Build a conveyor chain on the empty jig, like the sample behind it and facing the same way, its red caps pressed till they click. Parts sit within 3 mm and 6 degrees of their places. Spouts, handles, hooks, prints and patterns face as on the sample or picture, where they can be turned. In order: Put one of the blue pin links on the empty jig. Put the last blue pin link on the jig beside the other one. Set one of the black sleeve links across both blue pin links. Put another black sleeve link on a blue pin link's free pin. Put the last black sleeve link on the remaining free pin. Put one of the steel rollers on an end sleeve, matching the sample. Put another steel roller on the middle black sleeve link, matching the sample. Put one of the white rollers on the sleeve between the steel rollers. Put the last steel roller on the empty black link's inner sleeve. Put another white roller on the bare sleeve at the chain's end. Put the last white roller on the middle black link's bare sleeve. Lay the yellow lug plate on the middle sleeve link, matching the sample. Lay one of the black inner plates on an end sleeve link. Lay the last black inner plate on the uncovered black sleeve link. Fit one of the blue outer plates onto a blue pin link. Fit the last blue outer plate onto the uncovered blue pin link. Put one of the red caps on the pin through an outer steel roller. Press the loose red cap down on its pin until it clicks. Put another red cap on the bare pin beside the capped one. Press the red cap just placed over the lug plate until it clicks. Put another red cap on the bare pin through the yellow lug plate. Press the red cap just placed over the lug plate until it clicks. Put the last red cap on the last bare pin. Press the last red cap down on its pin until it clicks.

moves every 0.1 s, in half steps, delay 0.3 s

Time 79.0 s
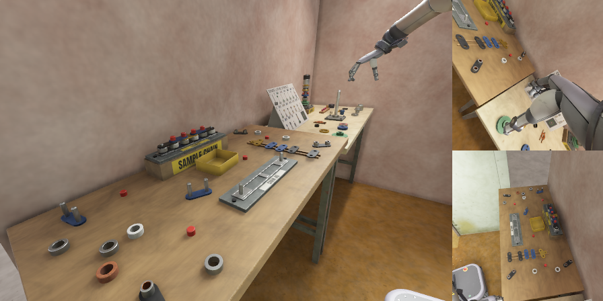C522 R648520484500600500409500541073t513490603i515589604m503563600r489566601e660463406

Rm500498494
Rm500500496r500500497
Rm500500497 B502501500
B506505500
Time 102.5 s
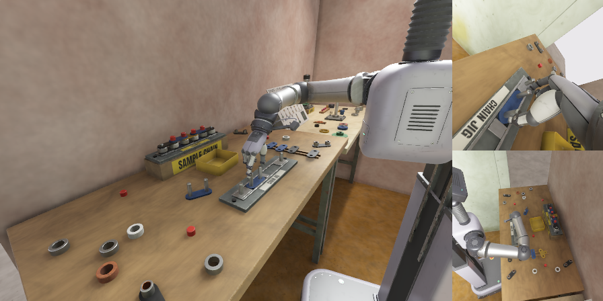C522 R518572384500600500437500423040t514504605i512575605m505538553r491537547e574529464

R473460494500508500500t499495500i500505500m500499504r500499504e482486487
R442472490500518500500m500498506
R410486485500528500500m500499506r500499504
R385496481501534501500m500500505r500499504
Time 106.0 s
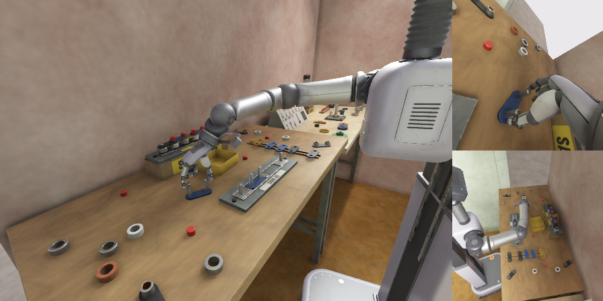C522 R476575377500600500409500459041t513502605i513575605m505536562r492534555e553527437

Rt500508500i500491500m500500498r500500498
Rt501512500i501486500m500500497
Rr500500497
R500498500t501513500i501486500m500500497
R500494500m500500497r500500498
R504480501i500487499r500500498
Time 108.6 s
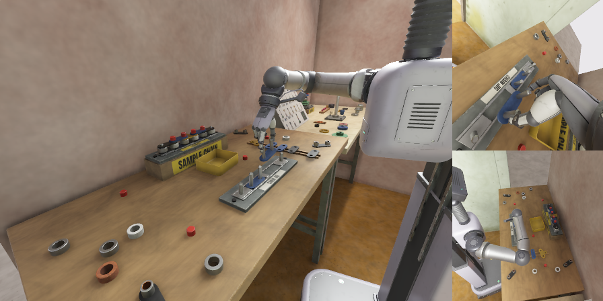C522 R531559403514598517436522426039t512504604i512573605m505538553r492536548e584519471

R503518500
hold
hold
hold
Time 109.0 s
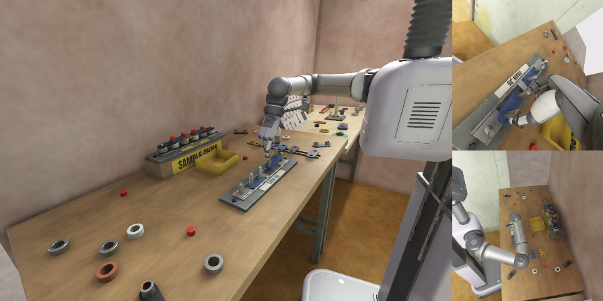C522 R535566404515597519439524425039t512504604i512573605m505538553r492536548e588522473

hold
hold
hold
hold
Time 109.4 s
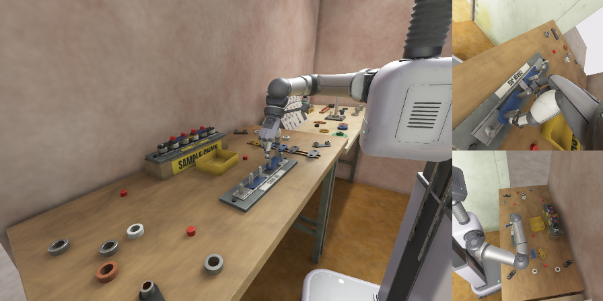C522 R535567404515597519439524425039t512504604i512573605m505538553r492536548e588522473

hold
R500500497
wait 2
R497502497
R497502494
R497506492500498500500
R497508492
R495510490
R494508489501498499500
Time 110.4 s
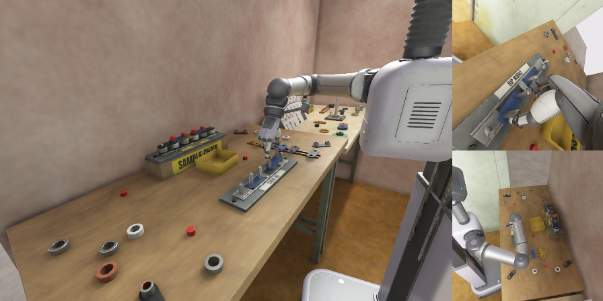C522 R535567404515597519439524425039t512504604i512573605m505538553r492536548e587522473

R494508489
R492508488
R491506489
R491506489e488508495
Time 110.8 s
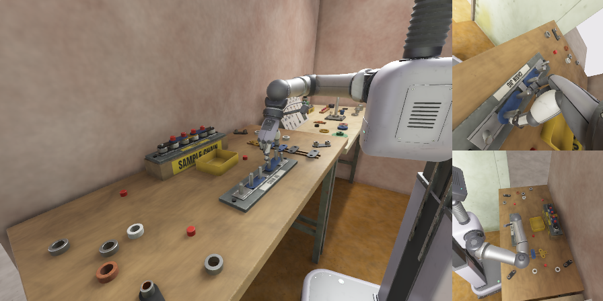C522 R534568403515597519440524424039t512504604i512573605m505538553r492536548e586523472

R494506492497500503500
R498506496492500509500
R503506503488500510500
R506506505485500513500
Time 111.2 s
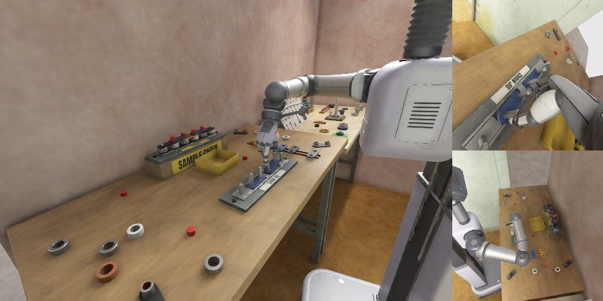C522 R533569401515597519440525424039t512504604i512573605m505538553r492536548e583523471

R507508507485500513500
R507508507482500513500
R509508508482500513500
R507510510484500515500
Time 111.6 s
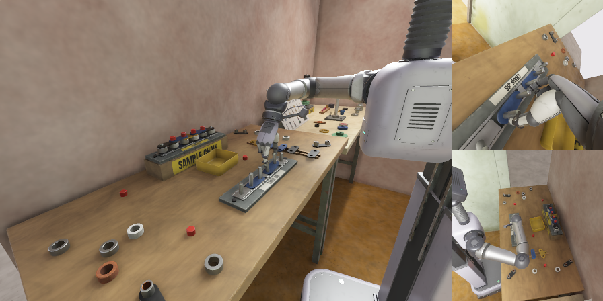C522 R533570401510599514439517423039t512503604i512572605m505538553r492536548e587525472

R506508508486500512500
R504506504
hold
hold
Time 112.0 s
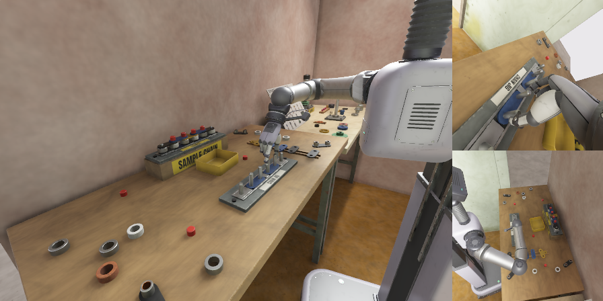C522 R534571402502600504438505422039t512503605i512573605m505538553r492536548e595528475

hold
hold
hold
Rt501507500i501494500
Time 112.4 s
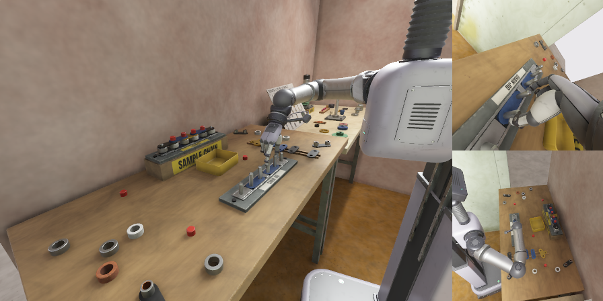C522 R534572403499600500438500421039t512503604i512573605m505538553r492536548e598528476

Rt501500500i500500501
R499500499t500498500i500501500
R499496499t500497500i500502500
R499486499t500496500i500503499
R500474500t500499500i500501500
R500466506500502500500t500492500i500510500m500499503r500499503e506492503
R498464517500506500500t500494500i500508500m500499506r500499504
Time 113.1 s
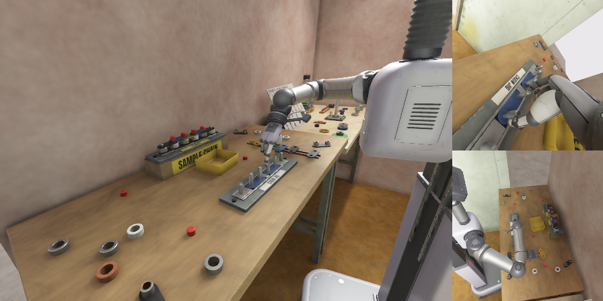C522 R534571403499600500438500421043t512500604i513575605m505538553r492536548e598528476

R493476546500512500500i500507500m500499506r500499505
R489488574500522500500t501499500m500500505r500499505
R486496604500530500500t501500500m500500504
R482500622500534500500
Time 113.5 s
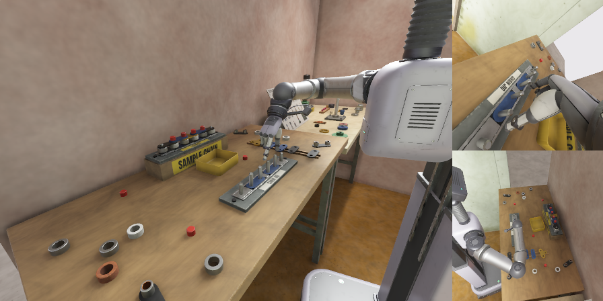C522 R534566404499600500437500423054t512493604i512584605m505536557r492535551e599527476

R480502631500536500500r500500501
R478502635501538499500
R480502637501538499500e548500501
R480502637501538499500
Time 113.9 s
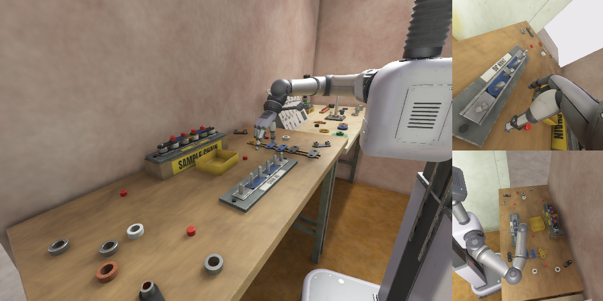C522 R531565421499600500425500434055t513493604i512585605m505536562r492534555e608525478

R481502635500538500500
R481502635500538500500
R480502634500538500500
R478502635500538500500
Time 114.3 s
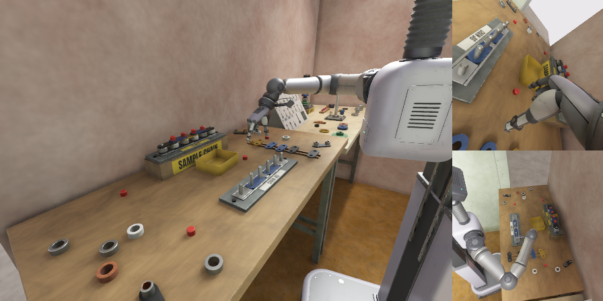C522 R527565444500600500412500452055t513493604i512585605m505536562r492534555e617524479

R478502635503538500500
R481502635503538500500
R481500635503538500500e482506499
R481500635500538500500
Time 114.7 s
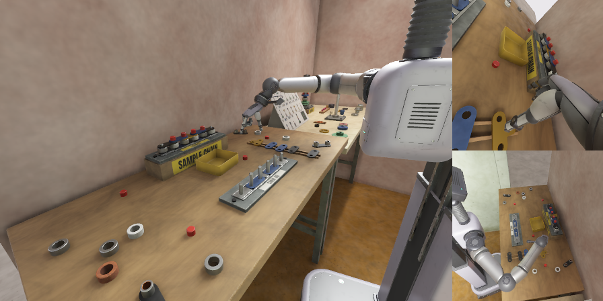C522 R524565467500600499404500472055t513493604i512585605m505536562r492534555e620523479

R480502634500538500500
R480502634500538500500
R480508631503538500500
R481516627503536500500
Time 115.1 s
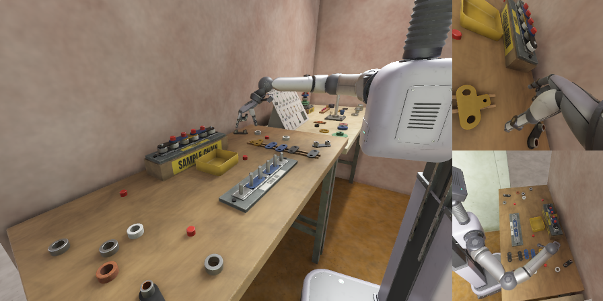C522 R520565490500600500400500494055t513493604i512585605m505536562r492534555e617524479

R484532605503532500500
R488546581501524501500
R492548547
R495540523
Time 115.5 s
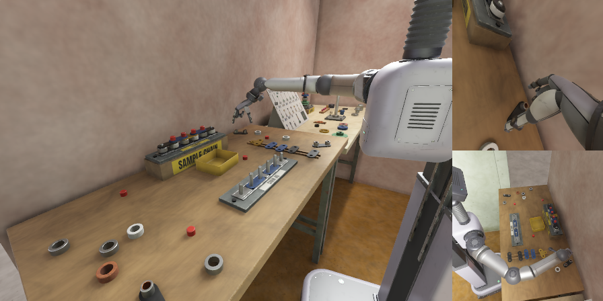C522 R517566512501600499401501515055t513493604i512585605m505536562r492534555e608524478

R499524507
R500512500501502499500
hold
hold
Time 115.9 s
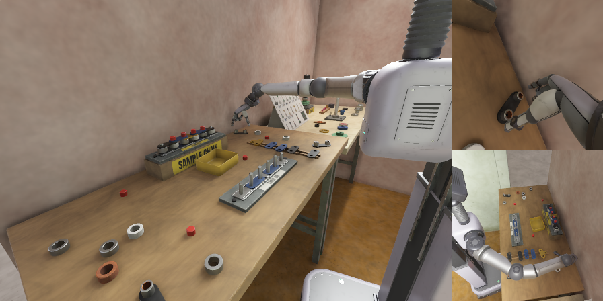C522 R516573520500600500403500523055t513493604i512585605m505536562r492534555e601526477

hold
hold
hold
R500504500
R499510501
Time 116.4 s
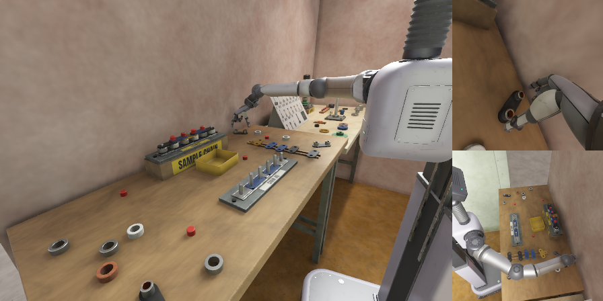C522 R516574520501600500403501524055t513493604i512585605m505536562r492534555e601526477

R499518501
R499524501
R497528500
R497528500e493520496
R499524499e497516497
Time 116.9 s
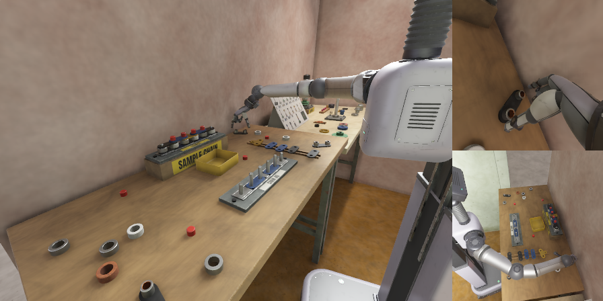C522 R516576521501600500403501524055t513493604i512585605m505536562r492534555e601527477

R501520499
R501512499
Rt500505500i500495500
Rt500506500i500493500
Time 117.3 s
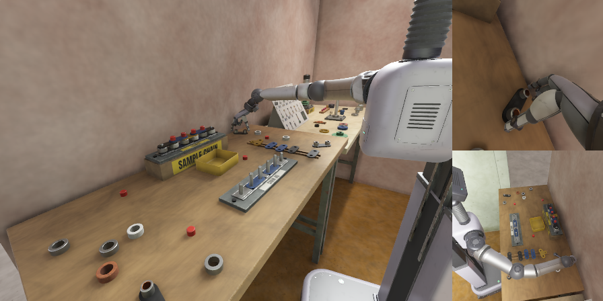C522 R515580521501600500403501523055t513493604i512585605m505536562r492534555e599529476

R499500499i500494500
Rt500505500i500494500
Rt500501500i500497500
Rt500506501i500493501
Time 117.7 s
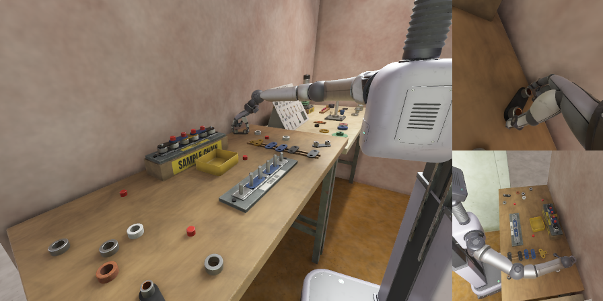C522 R515581521501600500403501524047t513498604i512579605m505536562r492534555e600530476

Rt500511501i500490501m500500497r500500498
hold
R501500499t500512501i501489501r500500497
Rm500500497
Rt501511501r500500498
R501496499500498500500m500500497r500500498
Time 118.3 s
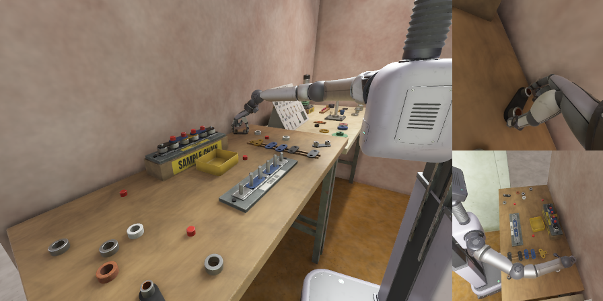C522 R515581521501600500403501523045t512499604i512577605m505536559r492534553e599530476

R500490497
R500476494m500500497r500500498
R501458484500496500500
R503440465500492500500r500501498
R505424439500484500500m500501498r500501498
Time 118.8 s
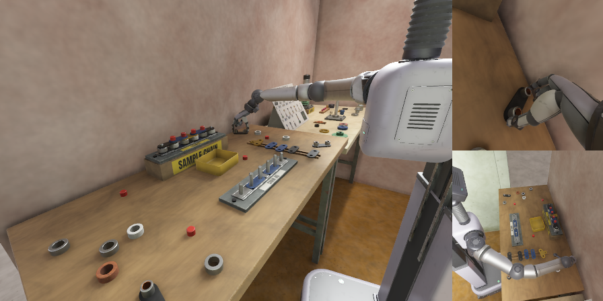C522 R516580521501600500403501523044t513500605i513577606m505536556r492534551e600530476

R508424412500478500500
R510432392500474500500
R512450381500470500500r500501499
R512470375499468501500e544494502
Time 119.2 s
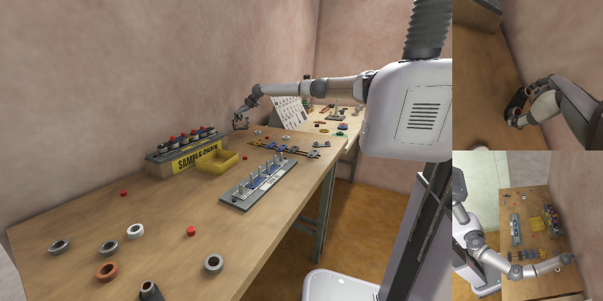C522 R516572516501600500402501519045t513500605i513577606m505537554r492535548e603526478

R512486372499468501500e537504501
R510496371500468500500
R510500371500468500500
R511500374500468500500
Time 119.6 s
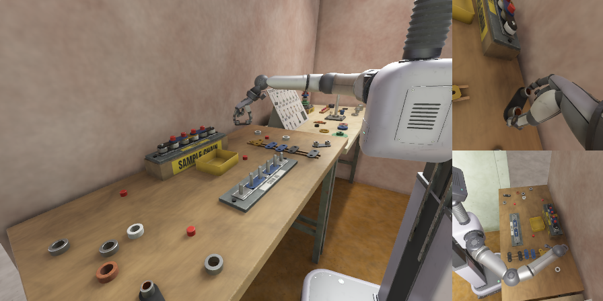C522 R517563500500600501400500505045t513500605i513577606m505537553r492535547e612523479

R511502374499468499500
R511502374499468499500
R509500372500466500500
R510500371499466501500
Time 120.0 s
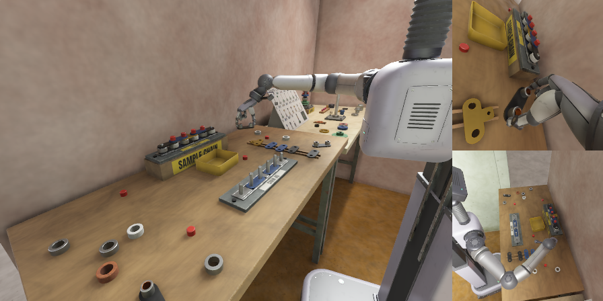C522 R519561477500600501401500485045t513500605i513577606m505537553r492536547e616523479

R512500372499468501500e480508498
R512502372499468499500
R511502374499468499500
R511500374500468500500
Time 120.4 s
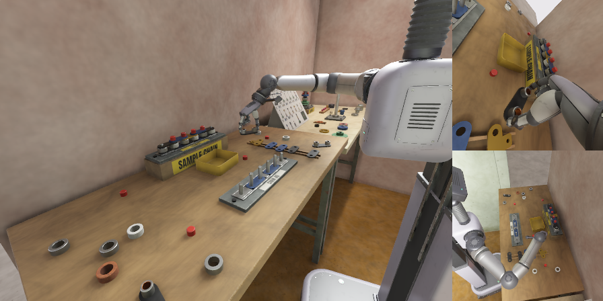C522 R521561456500600501406500466045t513500605i513577606m505537553r492536547e615523479

R511500374500468500500
R511500374500468500500
R511502374500468500500e433506487
R511502374499468501500e427510482
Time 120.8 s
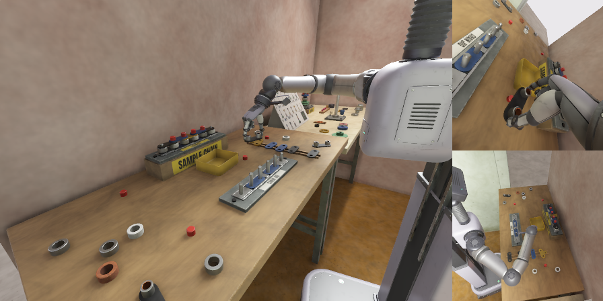C522 R523562435500600500414500450045t513500605i513577606m505537553r492536547e610524479

R511502376499468501500
R510500384500470500500
R509502402500474500500
R507504425499482499500
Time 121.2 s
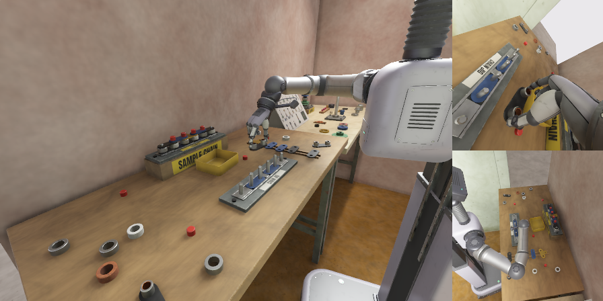C522 R525562414500600501424500435045t513500605i513577606m505537553r492536547e599524477

R505510450499488499500
R503516473
R501516487
R501512496
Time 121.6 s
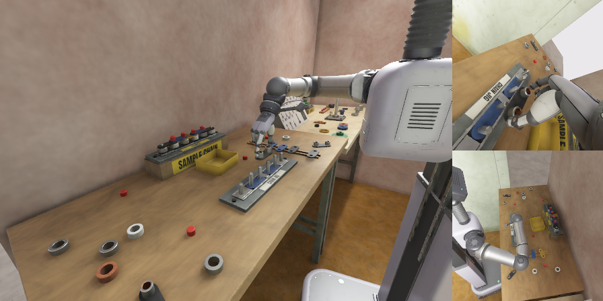C522 R527562397500600500435500424045t513500605i513577606m505537553r492536547e588524473

hold
hold
hold
hold
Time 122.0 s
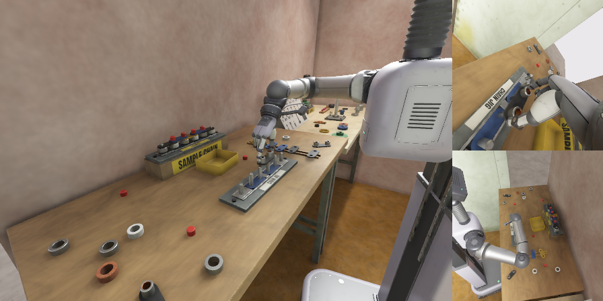C522 R527564394500600500437500422045t513500605i513577606m505537553r492536547e585525472

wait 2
R499502499
R496502499
R493504499500498500500
R491506498
R494508497
R496510499e499512499
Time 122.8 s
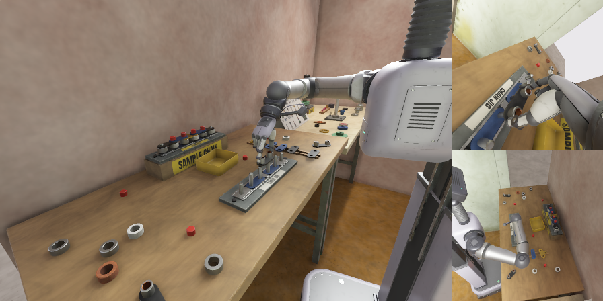C522 R527564394500600500437500422045t513500605i513577606m505537553r492536547e585525472

R499512499
R499514499
R500514500
R500514500
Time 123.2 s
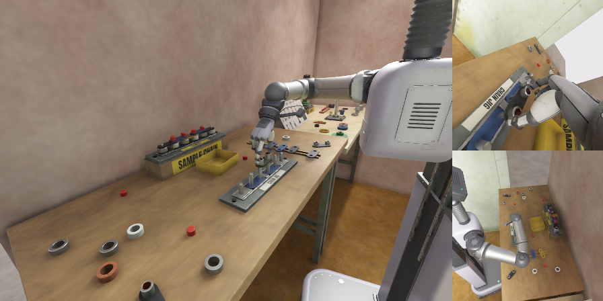C522 R526565393500600500438500421045t513500605i513577606m505537553r492536547e585526471

R500514500
R501514499
R500514497
R501514499
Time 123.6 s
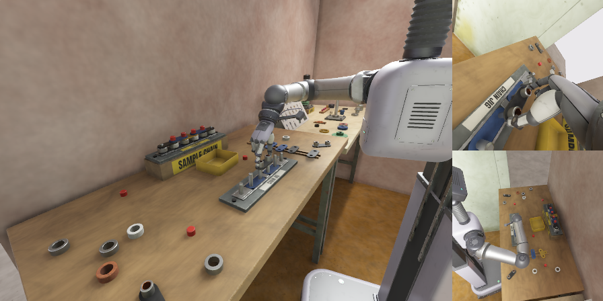C522 R526567393500600500438500421045t513499605i513577606m505537553r492536547e585528471

R500516500
R500516500
R500516500
R499514499
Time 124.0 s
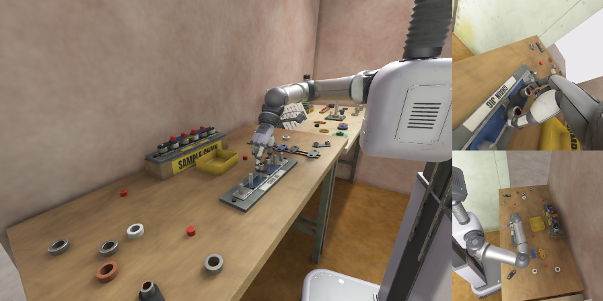C522 R526570393500600500438500422045t513499605i513577606m505537553r492536547e585528471

R500514497
R500514497
R501514499
R500514500
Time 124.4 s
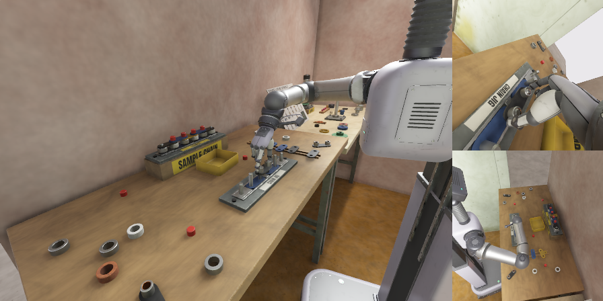C522 R526572394500600500438500422045t513499605i513577606m505537553r492536547e585529471

R500514500
R500514500
R501514499
R501514499
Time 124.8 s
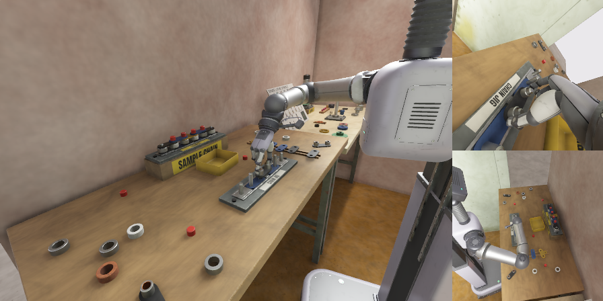C522 R526574393500600500438500421045t513499605i513577606m505537553r492536547e585530471

R501512499
hold
hold
hold
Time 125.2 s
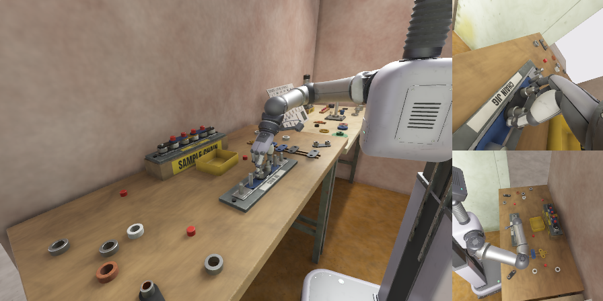C522 R526576393500600500438500421045t513499605i513577606m505537553r492536547e585531471

Rt500506500i500495500
R499502499t501500500i500499500
Rt500498500i500501500
R499498499t500497500i500503500
R501484499t500497500i500504500
R501468499t500496500i500505500m500500502r500499502e502488504
R501448501i500504500m500500505r500499504e500482503
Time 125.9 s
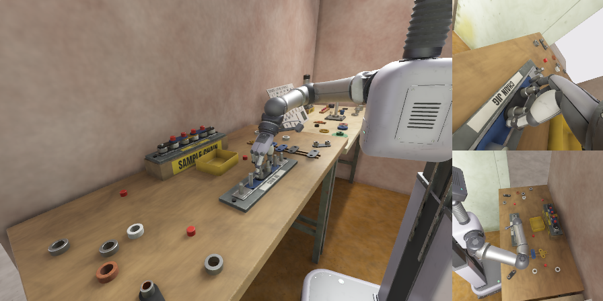C522 R526577393500600500438500422047t513498604i513578605m505537552r492536547e585531471

R502436507500502500500r500498506
R510446528500510500500i500501500m500500505r500499505
R518466554499518499500m500500505r500499504
R529486587497528497500r500500503
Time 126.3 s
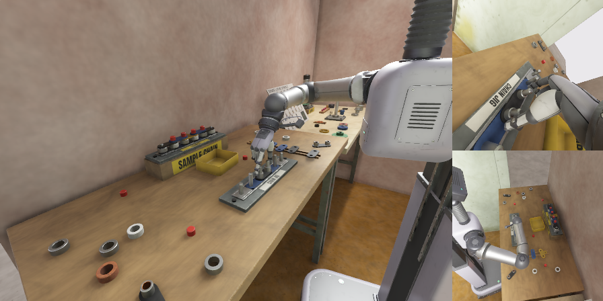C522 R526572394500600500438500422055t513493604i513584605m505537554r492535549e585529471

R536496612494536495500m500499503e615492535
R542500626494542495500e633496530
R543502633494544495500m500500501
R545502634494544495500
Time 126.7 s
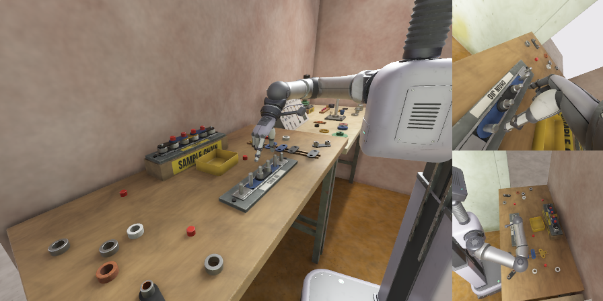C522 R528565401500600499432500427055t513493604i512585605m505537561r492534554e593526475

R545502634493544496500
R545502634493544496500
R545502634493546496500
R544502636493546496500
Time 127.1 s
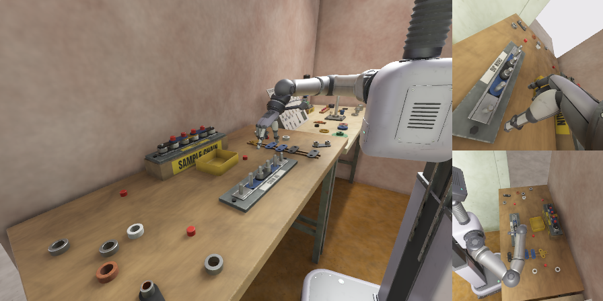C522 R535564423502600495416499446055t513493604i512585605m505537562r492534555e615524479

R543504633493544496500
R542516626493542499500
R537528610493536499500
R527536582496528499500
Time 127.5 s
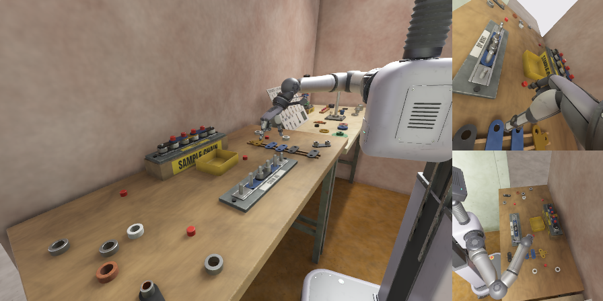C522 R542565445503599489405499470055t513493604i512585605m505537562r492534555e634521477

R516534550
R508524524500508500500
hold
hold
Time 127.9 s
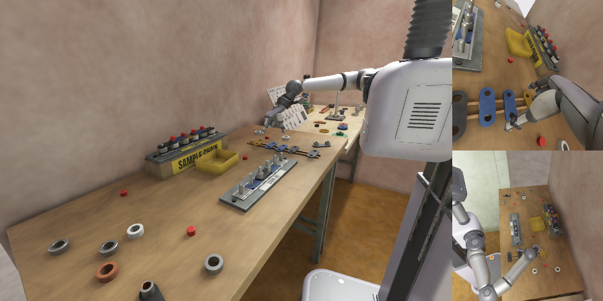C522 R548568464501599484400499491055t513493604i512585605m505537562r492534555e645520473

hold
hold
B497499500
B487497500
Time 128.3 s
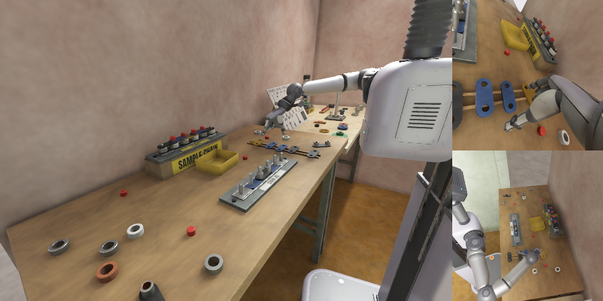C522 R549571468500599484400499495055t513493604i512585605m505537562r492534555e646520473

B473493500
B460489500
B450486500
B444485500
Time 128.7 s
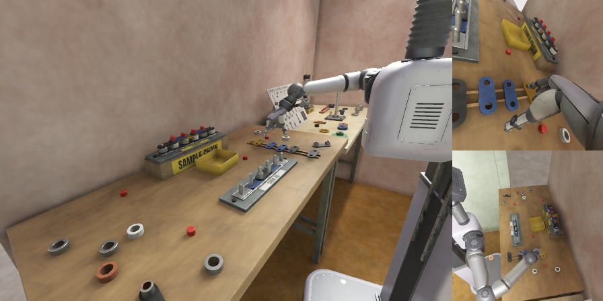C522 R552571467501599484400500494055t513493604i512585605m505537562r492534555e648520472

B442484501
B444485501
B449486500
B459489500
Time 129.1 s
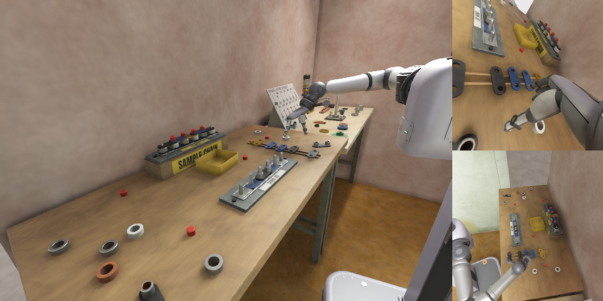C522 R575571463500599484400499494055t513493604i512585605m505537562r492534555e669520469

B471492500
B484496500
hold
hold
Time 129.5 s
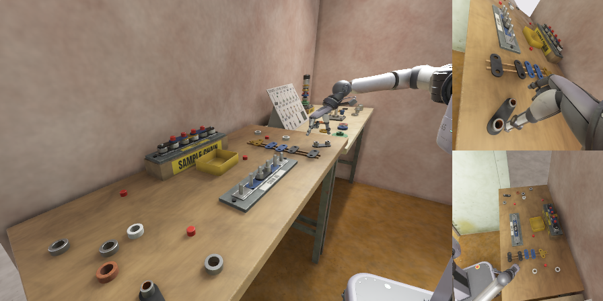C522 R597570460500599484400499494055t513493604i512585605m505537562r492534555e691520465

hold
hold
hold
hold
